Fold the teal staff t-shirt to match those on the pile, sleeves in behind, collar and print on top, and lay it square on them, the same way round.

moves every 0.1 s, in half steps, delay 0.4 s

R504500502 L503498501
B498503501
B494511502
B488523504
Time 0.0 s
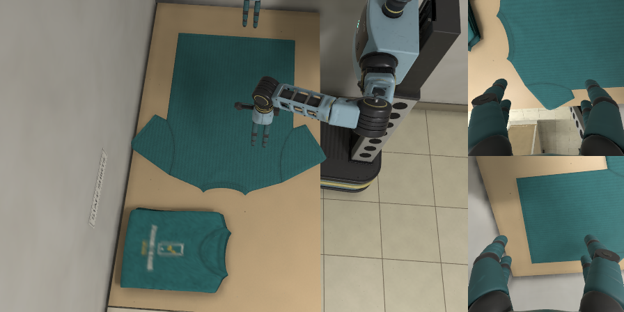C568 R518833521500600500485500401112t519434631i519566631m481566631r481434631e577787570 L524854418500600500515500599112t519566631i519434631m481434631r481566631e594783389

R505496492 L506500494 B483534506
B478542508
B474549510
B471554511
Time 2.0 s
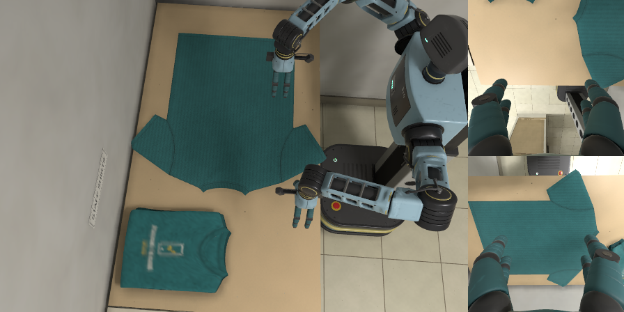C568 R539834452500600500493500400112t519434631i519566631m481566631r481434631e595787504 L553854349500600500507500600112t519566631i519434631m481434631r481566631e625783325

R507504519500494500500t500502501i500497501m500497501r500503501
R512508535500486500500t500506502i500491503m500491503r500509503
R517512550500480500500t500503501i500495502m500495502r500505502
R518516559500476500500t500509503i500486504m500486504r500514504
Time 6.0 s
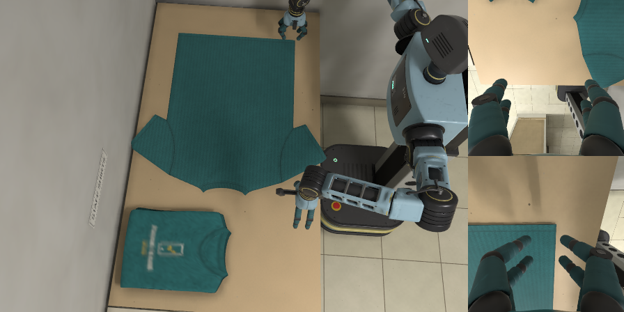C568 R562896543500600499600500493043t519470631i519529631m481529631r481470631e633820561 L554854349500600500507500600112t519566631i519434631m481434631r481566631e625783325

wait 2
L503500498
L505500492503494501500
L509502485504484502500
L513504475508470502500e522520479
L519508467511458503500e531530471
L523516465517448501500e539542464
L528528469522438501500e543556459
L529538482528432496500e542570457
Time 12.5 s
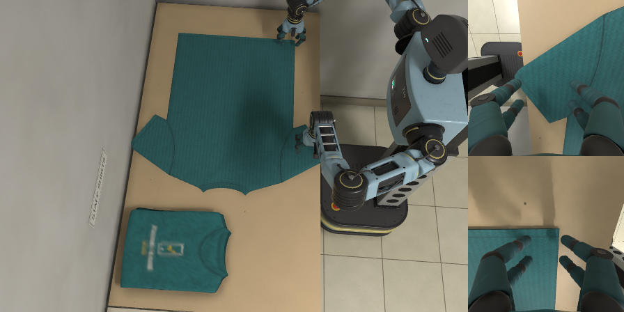C568 R561907542500600500600500493043t519470631i519530631m481530631r481470631e630822560 L573901417500600500400500508070t519542631i519456631m481456631r481544631e582816348

R501506497 L502520496t500496500i500505500m500505500r500495500
R502506499 L503518498t500499500i500502500m500502500r500498500
R502502499 L502510499t500493499i500511499m500511499r500489499
L502504499t500499500i500503500m500503500r500497500
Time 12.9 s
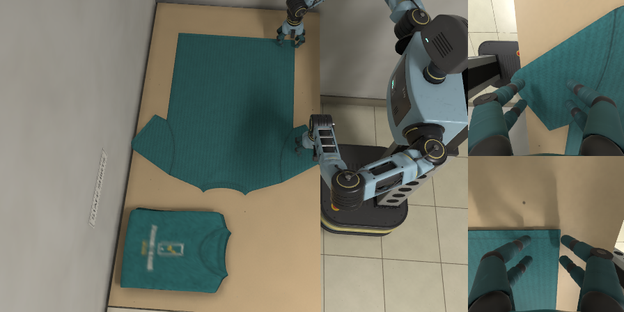C568 R561909542500600501600500493043t519470631i519530631m481530631r481470631e629822560 L573907417500600500400500507059t519536631i519462631m481462631r481538631e581819349

Lt500494499i500509499m500509499r500491499
Lt500502500i500498500m500498500r500502500
hold
Lt500503501
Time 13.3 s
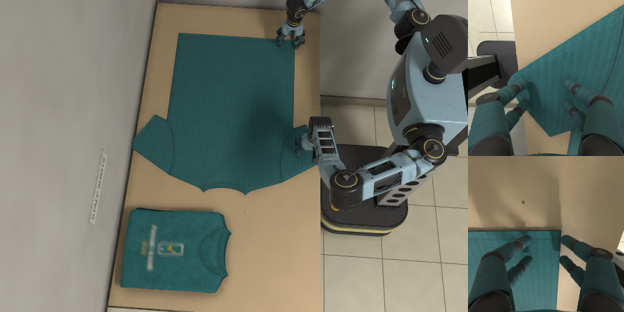C568 R561910542500600500600500493043t519470631i519530631m481530631r481470631e629822559 L573910417500600500400500507050t519532631i519467631m481467631r481533631e581820349

R502500499 L502502499
R502502499
R501504497 L502504499
R501504497 L501504497
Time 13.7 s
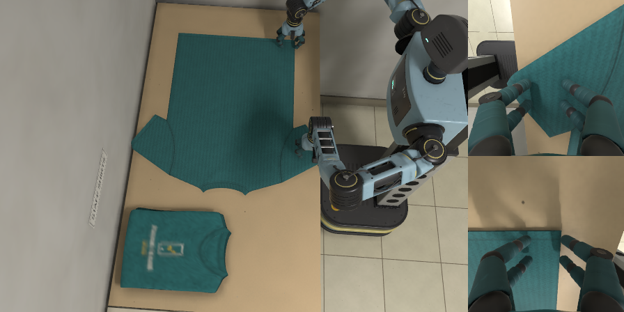C568 R561910542500600500600500493043t519470631i519530631m481530631r481470631e629822559 L573910417500600500400500507045t519531631i519470631m481470631r481530631e581820349

R503506498 L501506497
R503506498 L502506499
R502504499 L502506499
R502504499
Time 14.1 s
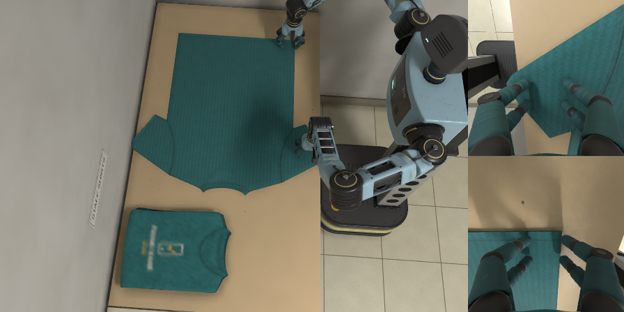C568 R561911542500600500600500493043t519470631i519530631m481530631r481470631e628823559 L573911417500600500400500507047t519532631i519469631m481469631r481531631e581821349

R501504497 L503504498
R501504497 L503504498
hold
hold
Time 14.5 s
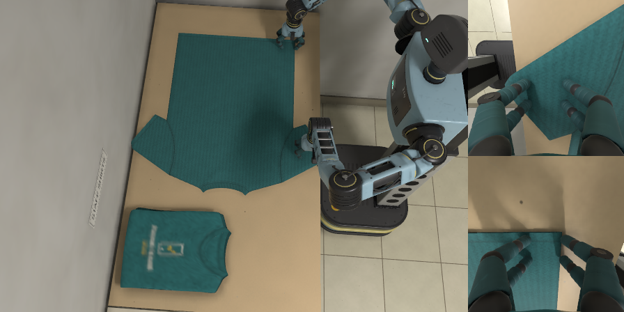C568 R561912542500600500600500493043t519470631i519530631m481530631r481470631e628823559 L573912417500600500400500507047t519532631i519468631m481469631r481532631e581821350

hold
R502504499t500499500 L501502497
Rt500498501 L502504499
Rr500499501 Li500499501m500499501
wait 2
Rt500500501i500499500m500499500r500501500 Lt500498499i500501500m500501500r500498500
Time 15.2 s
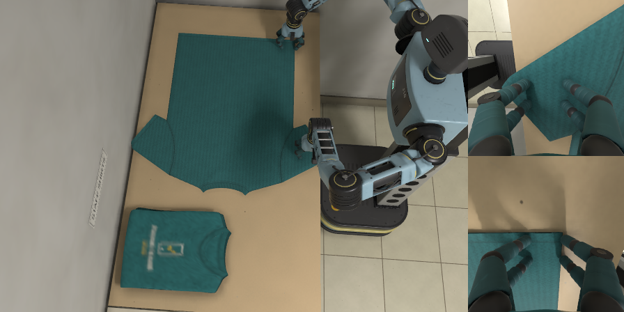C568 R561912542499600501600501492043t519471631i519530631m481530631r481471631e628823559 L573912417500600500400500507047t519532631i519468631m481469631r481532631e581822350

Rt500503499i500495499m500495499r500505499 Lt500496499i500506499m500506499r500494499
Rt500507498i500490498m500490498r500510498 Lt500492498i500512497m500512497r500488498
Rt500508498i500488498m500488498r500512498 Lt500490498i500516496m500516496r500485497
Rt500507499 Lt500491498r500487497
Rt500506500i500493499m500493499r500508499 Lt500494500i500507499m500507499r500493499
R506502499t500503500i500497500m500497500r500504500 L503502498i500502501m500502501r500498501
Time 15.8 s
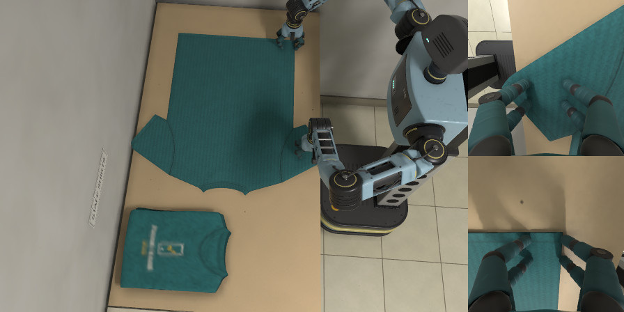C568 R561912542499600501600501492041t519471631i519529631m481529631r481472631e628823559 L573912417500600500400500507045t519531631i519469631m481469631r481531631e581822350

Rt500502501i500500501m500500501 Lt500499501i500498502m500498502r500501501
R504504500r500500501 L502504499r500502502
Rt500500501i500502501m500502501r500499501 Lt500500501r500502501
Li500497501m500497501r500503501
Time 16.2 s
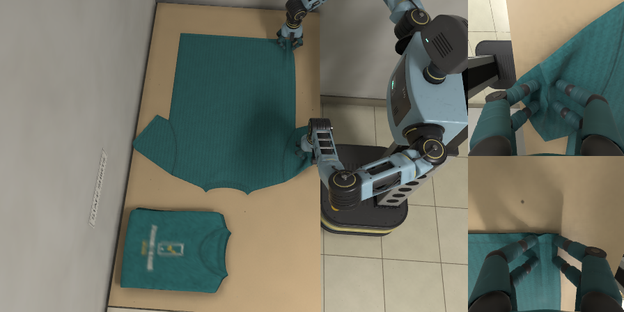C568 R561913542499600501600501493022t519480629i519518629m481518629r481481629e628823559 L573913417500600500400500507021t519521629i519484628m481484628r481517628e581822350

Rm500501501 Lt500501501
Ri500501501m500501501r500499501
Rt500499501i500502501m500502501r500498501 L502504499i500497501m500497501r500503501
Rt500497501i500504501m500504501r500496501 Lt500503501i500494502m500494502r500505502
Rt500495501i500505501m500505501r500494501 Lt500505501i500493502m500493502r500506502
Rr500493501 Lt500505501i500493501m500493501r500506501
Rt500494501i500503500m500503500r500493501 Lt500505501i500493501m500493501r500507501
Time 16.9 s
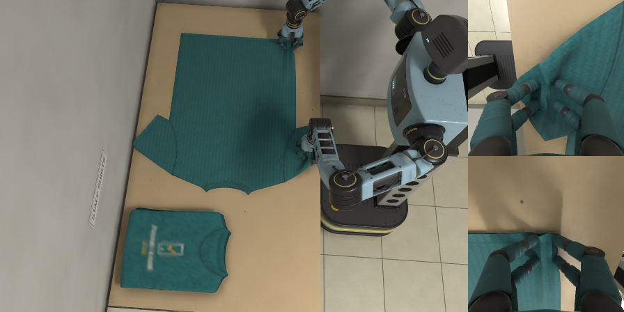C568 R561912542499600501600501493022t519481630i519519630m481519631r481482630e628823559 L573913417499600500400499507022t519520630i519482629m481482629r481519630e581822350

Rr500494501 L499504498t500504501i500493501m500493501
Rt500495501m500502500r500494501 Lt500504500i500494501m500494501r500506500
R502504499t500498501i500499500m500499500r500497501 Lt500501500i500498501m500498501r500502500
Rt500503500i500494499m500494499r500504500 Lt500496499i500505499m500505499r500494499
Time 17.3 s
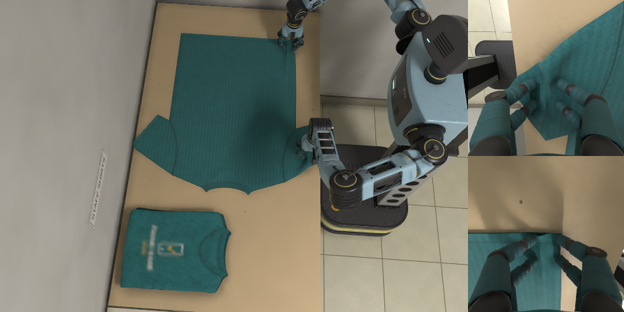C568 R561912542499600501600501493028t519478631i519523631m481523631r481479630e628823559 L573912417499600500400499507030t519524631i519478630m481477630r481523631e581822350

Rt500507498i500489497m500488497r500510498 Lt500491498i500513497m500513497r500486497
Rt500508498i500487497m500486496r500513497 Lt500485496i500521493m500521493r500478493
Rt500507498i500490497r500511497 Lt500485495i500522492m500522492r500478492
Ri500495499m500495499r500506499 Lt500490497i500514495m500514495r500486495
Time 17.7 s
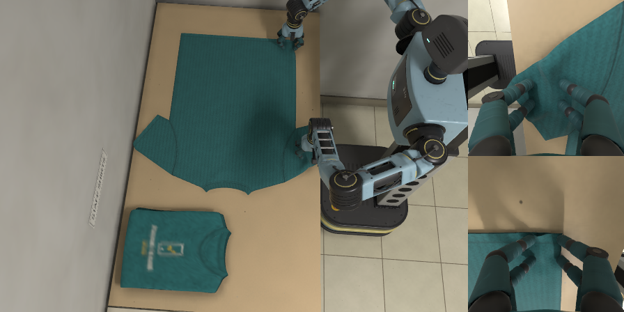C568 R561912542499600501600501492031t519477631i519524631m481524631r481476631e628823559 L573912417500600500400500507036t519526631i519474631m481474631r481527631e581822350

Rt500502501i500500501m500500501r500501501 Lt500497500i500503500m500503500r500496500
R503504498t500500501i500502501m500502501r500499501 L503502498t500501502i500496503m500499502r500500502
Rt500499501i500503501m500503501r500498501 Lt500502502i500495503m500498502r500502502
Rt500499501i500502501m500502501r500498501 L502504499t500502502i500495503m500497502r500503502
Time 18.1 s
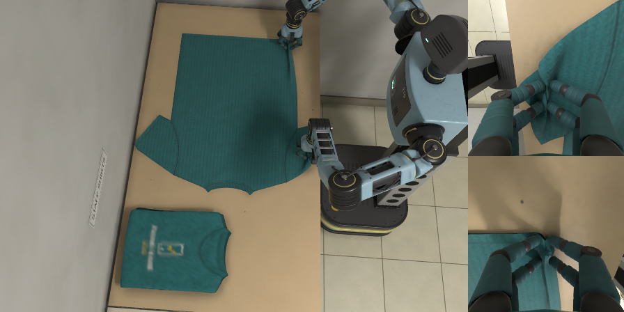C568 R561913542499600501600501493011t519485629i519512628m481511628r481487628e628823559 L573913417500600500400500507001t519511627i519494625m481491626r481508626e581822350

Ri500503501m500502501 Lt500503502i500495503m500496502r500504502
Rt500498501m500502501r500497501 Lm500496502r500504502
Rt500498501i500502501m500502501
Ri500502501m500502501r500497501 Lt500503502i500496502m500496502r500504502
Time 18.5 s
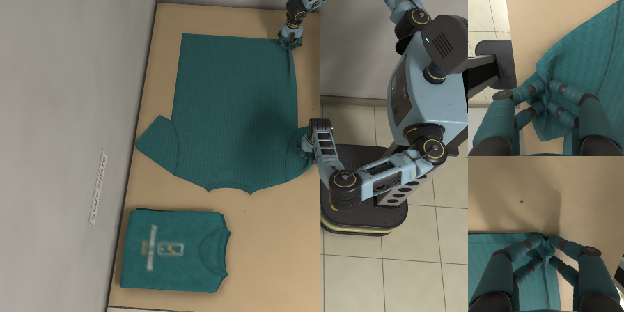C568 R561913542499600501600501493011t519486629i519513629m481513629r481487629e628823559 L573913417500600500400500507005t519512628i519491627m481490628r481509628e581822350

Rt500497501i500503501m500503501r500496502 Lt500505502i500494502m500494502r500506502
Rt500496502i500503501m500504501r500495502 Lt500507502i500492502m500492502r500509502
R502504499 Lt500508502i500492502
Rt500495502m500503501r500494502 L501504497t500508502i500492502m500493502r500508502
Rt500495501i500501500r500494502 Li500492502m500493502r500507502
Rt500494501m500501500r500493502 Lt500506501r500507502
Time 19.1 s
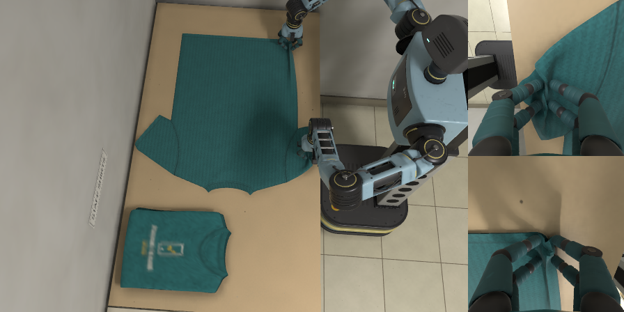C568 R561913542499600501600501493016t519485630i519517631m481516630r481486630e627823559 L573913417499600500400499507010t519513630i519487630m481487630r481513630e581822350

Rt500497501i500499500m500499500r500496501 Lt500502501i500497501m500497501r500503501
R502504499t500503499i500494498m500494498r500503499 L500506500t500496499i500505499m500505499r500495499
Rt500507498i500489496m500488496r500510497 Lt500491497i500512496m500511496r500488496
Rt500511497i500484494m500484494r500515495 L500504500t500488496i500518494m500517494r500483494
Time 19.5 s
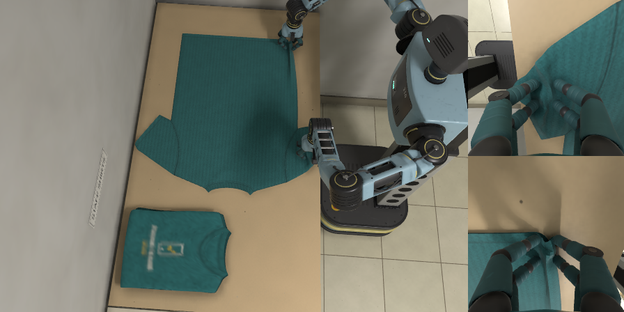C568 R561912542499600501600501492019t519483630i519518631m481519631r481484630e627823559 L573912417499600500400499507022t519519631i519481631m481481631r481519631e581822350

Rt500509497i500487495m500486494r500514495 Lt500490496i500515494m500515494r500485494
R506502499t500509497i500487495m500487494r500514494 Lt500492497i500512495m500512495r500488495
Rt500505498i500492497m500490496r500510496 L503502498t500496499i500505498m500507498r500493498
R504504500t500503500i500495499m500493498r500506498 Lt500498501i500502500m500504500r500497500
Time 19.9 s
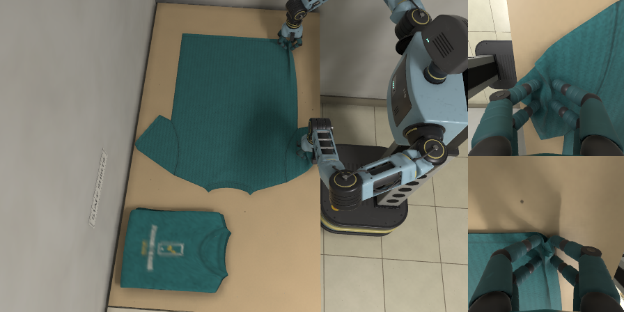C568 R561913542499600501600501493009t519486629i519512629m481512629r481488629e627823559 L573913417500600500400500507012t519515629i519487629m481486629r481513629e581822350

Rt500502500i500498500m500496499r500504499 Lt500500501i500499501m500501500r500499500
Rt500500501i500500501m500498500r500502500 L502504499t500501501i500498501m500500501r500500501
Ri500501501m500500501r500500501 Lt500501501i500498501m500499501r500501501
Rt500499501i500502501m500501501r500499501 Li500497501m500498501r500502501
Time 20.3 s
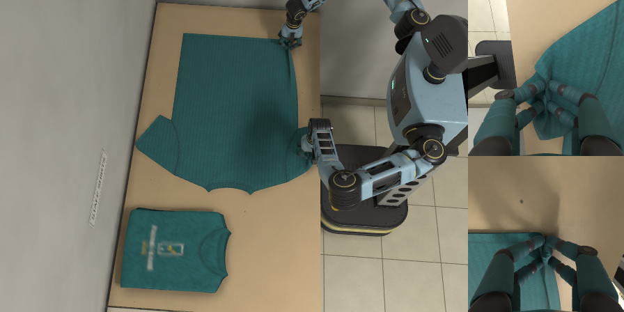C568 R561913542499600501600501493002t519490628i519508628m481509628r481491628e628823559 L573913417500600500400500507001t519510628i519493627m481491628r481508628e581822350

R503506501i500501500m500499500r500500501 Li500498501r500501501
Rt500501500i500498499m500497499r500502500 Li500499501m500499501
Ri500496498m500496498r500503499 Li500501501m500500501r500500501
Rt500506498i500490496m500489496r500509496 Lt500496499i500507498m500506498r500494498
Rt500510496i500483492m500483492r500516492 Lt500492497i500513494m500513494r500487494
Rt500510496m500482491r500516492 L502504499t500491497i500513494m500513494r500487494
R504504500t500511495i500483491m500481490r500518491 Li500513494m500514494r500486494
Rt500517491i500474484m500473483r500526484 Lt500486493i500521488m500522488r500478488
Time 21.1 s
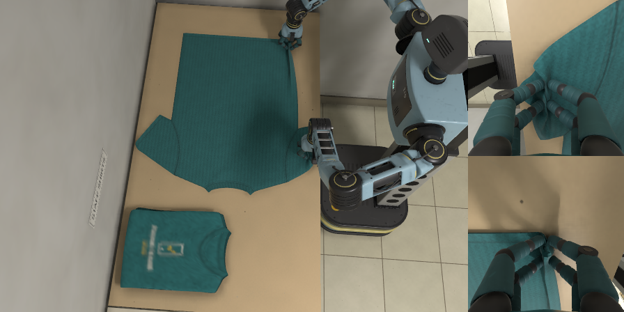C568 R561913542499600501600501493004t519490629i519510629m481511630r481491629e627823559 L573913417499600500400499507003t518510629i519491629m481491629r481509629e581822350

Rt500519490i500472482m500470481r500529482 Lt500484492i500524486m500525486r500475486
R504506500t500520489i500470480m500469479r500531480 Lt500479488i500529480m500530479r500470479
Rr500531479 Lm500531479r500469479
Ri500470479m500469478 Li500530479
R504504500
hold
hold
R504506500
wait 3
R504500500 L503500498
R506496499 L505494497
R509490499499500498500 L508488497
R511486498 L509482499m500531478
R513482499 L511480498
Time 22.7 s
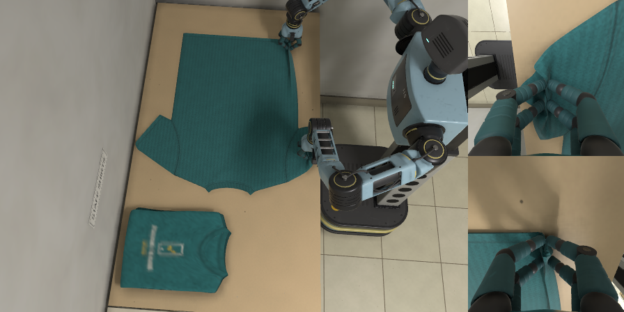C568 R561913542499600500600501493000t519491629i519508629m481509629r481492629e628823559 L573913417499600500400499507000t519509629i519494628m481492629r481508629e581822350

R515482498 L512482497499502498500
R518486498 L517486497
R520492497 L518492498
R522496498499500498500 L522494498
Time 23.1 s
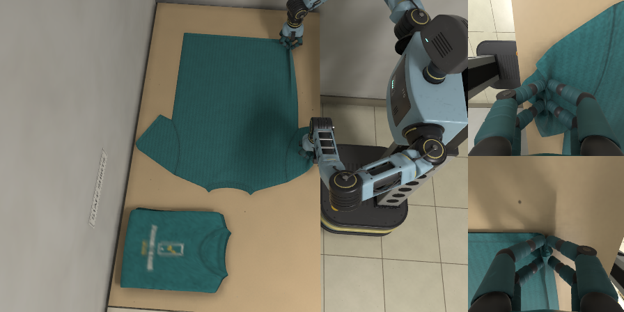C568 R562911542500600500600500493000t519491629i519508629m481509629r481492629e629823560 L574910417500600500400500507000t519509629i519494628m481492629r481508629e581821349

R526496496 L526494496
R528494496 L528494496
R533494496 L533496496
R536496497 L536496497
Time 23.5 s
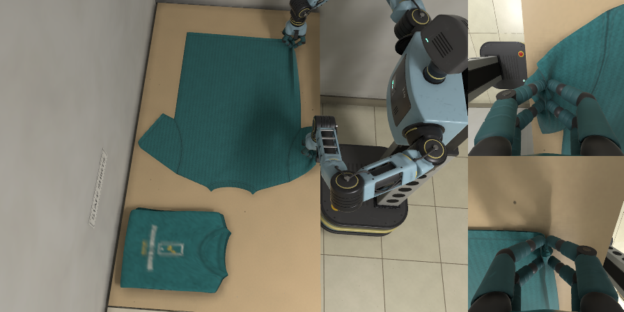C568 R565909542500600500600500493000t519491629i519508629m481509629r481492629e632823561 L577908417500600500400500508000t519509629i519494628m481492629r481508629e581820348

R539496495 L539496495
R542496495 L541496493502500499500
R542496495 L543498494
R545498496 L543498494
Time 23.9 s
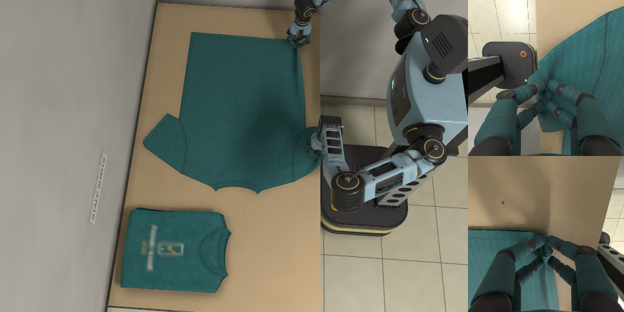C568 R570908541500600500600500492000t519491629i519508629m481509629r481492629e637823562 L582907417500600500400500508000t519509629i519494628m481492629r481508629e582820348

R545498496 L545498496
R545498496 L545498496e498500508
R545498496 L545500496e497498507
R542498495 L542500495
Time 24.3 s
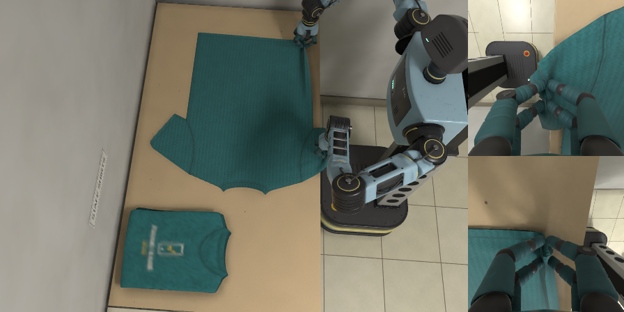C568 R577908541500600500600500492000t519491629i519508629m481509629r481492629e644824563 L589907416500600500400500508000t519509629i519494628m481492629r481508629e582820346

R539498495 L540498496
R535498495 L537500496
R531498497 L531500497
L520500497
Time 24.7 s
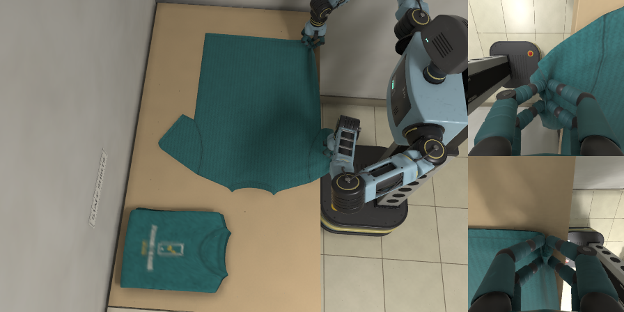C568 R585908540500600500600500492000t519491629i519508629m481509629r481492629e652826564 L597907415500600500400500508000t519509629i519494628m481492629r481508629e582820347

R511500498
hold
hold
hold
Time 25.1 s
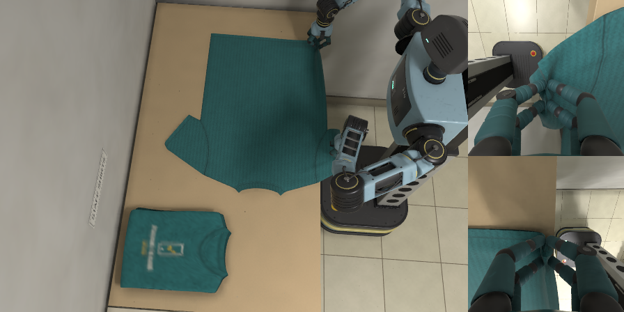C568 R591908540500600500600500492000t519491629i519508629m481509629r481492629e658827563 L603907415500600500400500508000t519509629i519494628m481492629r481508629e582821348

L503500498
R502496499 L503496498
R502494499 L502490499
R502492499 L499482498
R501492497 L499478498
R501490497 L497474499
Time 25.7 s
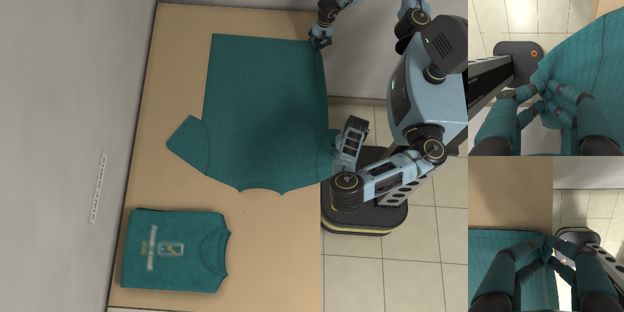C568 R591908540501600499600499493000t519491629i519508629m481509629r481492629e659828563 L603907415501600500400501508000t519509629i519494628m481492629r481508629e582821348

R499490498503500501500 L494474499498498501500
R499490498 L494472499
R499490498 L492472498
R497488499 L490470499
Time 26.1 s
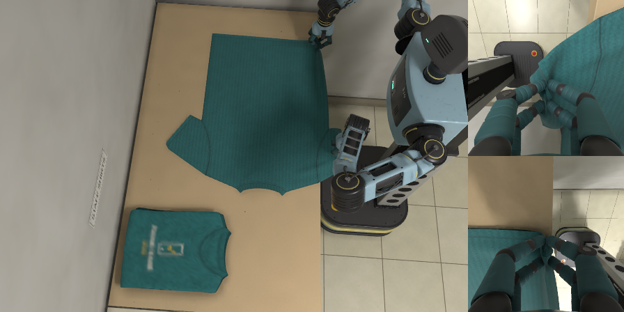C568 R591907540501600499600499493000t519491629i519508629m481509629r481492629e660828563 L603904415501600500400501508000t519509629i519494628m481492629r481508629e582820347

R496488498 L487470501501500502500
R494488499 L484468501
R492488498 L478468499e508476495
R490486499 L474468500
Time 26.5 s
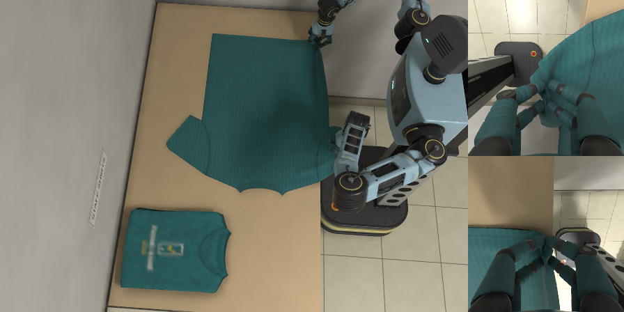C568 R591906540500600501600500492000t519491629i519508629m481509629r481492629e660827563 L602899415500600499400500507000t519509629i519494628m481492629r481508629e583817346

R488488500 L468468501
R488488500 L463468502
R486488500499500498500 L461470501499500498500
R483488499500500496500 L456472501
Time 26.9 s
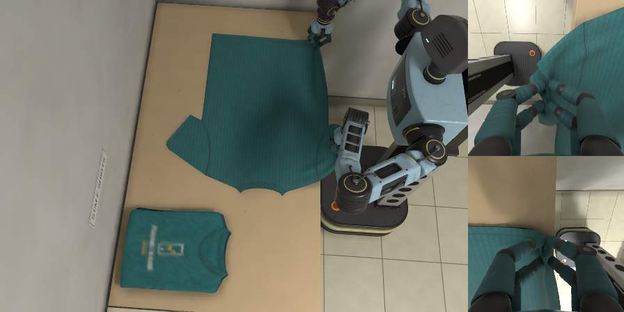C568 R590904540500600501600500493000t519491629i519508629m481509629r481492629e659827563 L599893415500600500400500507000t519509629i519494628m481492629r481508629e584814345

R481490500500500493500 L452472502500500496500
R481492500500500493500 L447474502500500496500
R479492501500500493500 L444478504501500494500
R478492499499500491500 L441484504500500496500
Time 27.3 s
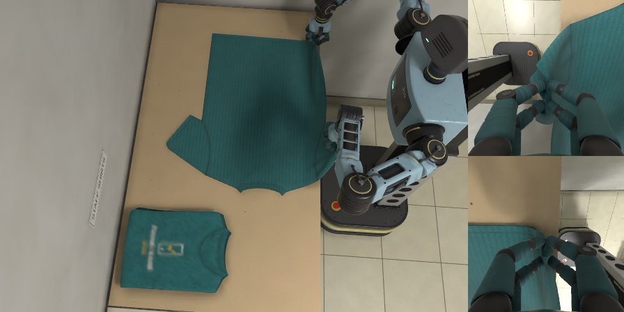C568 R587902540501600500600499493000t519491629i519508629m481509629r481492629e657827563 L592888416500600500400500507000t519509629i519494628m481492629r481508629e585810343

R477494500500500488500 L439488505500500496500
R477496500499500487500 L437490504500500493500
R475496501500500488500 L434492504500500493500
R475496501500500488500m500468478 L434494504500500493500
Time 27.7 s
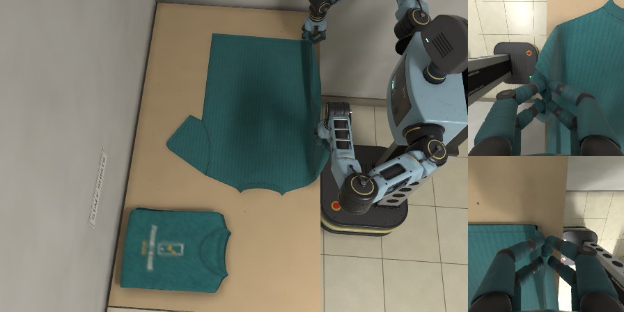C568 R583900540505600500600495493000t519491629i519508629m481509629r481492629e651825564 L583883417503600499400503507000t519509629i519493628m481492629r481508629e586810343

R474498500500500488500 L434500504500500493500
R474500500499500487500 L434504504499500494500
R474502500500500486500 L434510504499500494500e483508534
R475504501500500486500 L436512503500500496500e483510537
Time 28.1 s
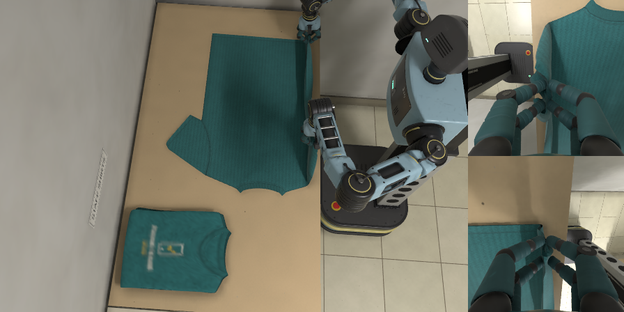C568 R579900541513599499599487493000t519491629i519508629m481509629r481492629e642824563 L571881418508600499401508507000t519509629i519493629m481492629r481508629e584810345

R477504500500500488500 L438514503501500494500e482514539
R478504499500500488500 L441518504501500494500
R478506499500500488500 L444522504500500493500
R479508501500500488500 L447526502500500496500
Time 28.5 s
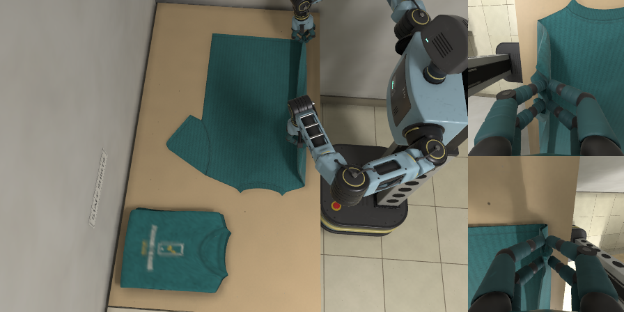C568 R574900541522598499597478493000t519491629i519508629m481509629r481492629e633823561 L559882419513599498401514507000t519509629i519493629m481492629r481508629e581812351

R481508500500500488500 L450528503500500496500
R483508499500500488500 L456530501500500496500
R486508500500500488500 L461530501500500496500
R487508499501500490500 L463532502500500496500
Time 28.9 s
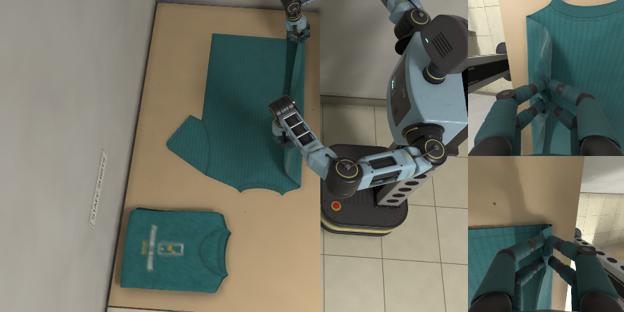C568 R570901542530596498595470493000t519491629i519508629m481509630r481492629e624823558 L548885420518598498402518507000t519509629i519493629m481492629r481508629e578815358

R487510499501500490500 L466532502500500496500
R490510499501500490500 L472534501500500496500
R493510500499500491500 L478534499500500496500
R494510499499500491500 L481532500500500496500
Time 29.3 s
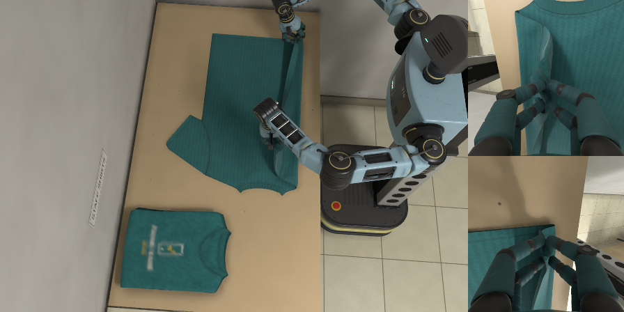C568 R566903542537593497593463493000t519492629i519508629m481509630r481492628e617824554 L539890421523597498403523507000t519509629i519493629m481492629r481508629e576820365

R496508498t500520489 L486530500
R496508498501500494500 L487530499499500498500
R497508499501500494500 L492528498499500498500
R499508498 L494528499
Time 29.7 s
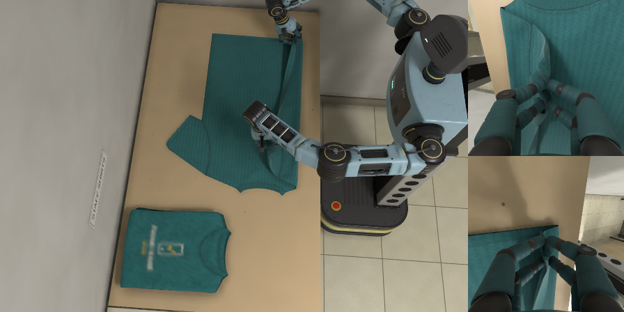C568 R564905542543590497590457493000t519492629i519508629m481510630r481493628e611825550 L533897421527596498404527507000t519509629i519493629m481492629r481508629e575825373

R499506498500500496500 L496526498
R501506497500498496500 L498524497500500500500
R501506497 L499522498501500497500
R501504497501500497500 L501518497
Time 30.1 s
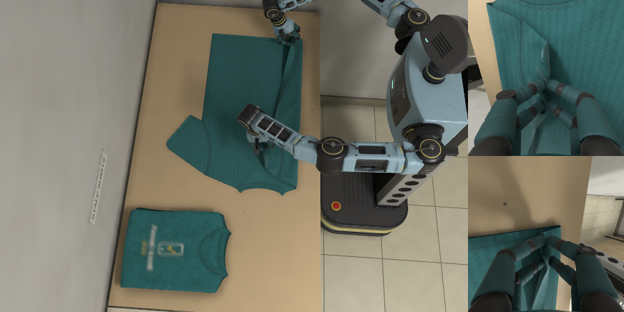C568 R563907542547588497588453493000t519492629i519508629m481510630r481493628e608827547 L530902421529596497405529507000t519509629i519493629m481492629r481508629e575830380

R502502499
L503504498
hold
hold
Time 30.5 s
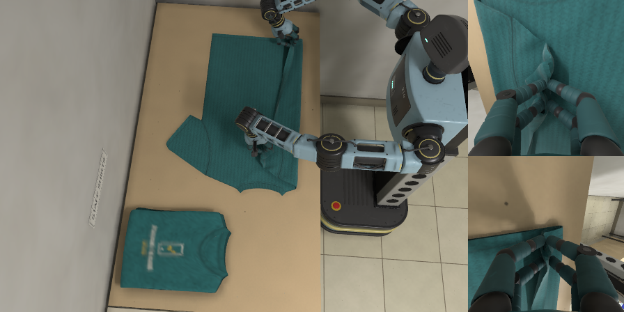C568 R563908542549587497587451493000t519492629i519508629m481510630r481493628e606829545 L529907421530595497405530507000t519509629i519493629m481492629r481508629e576834385

hold
hold
hold
hold
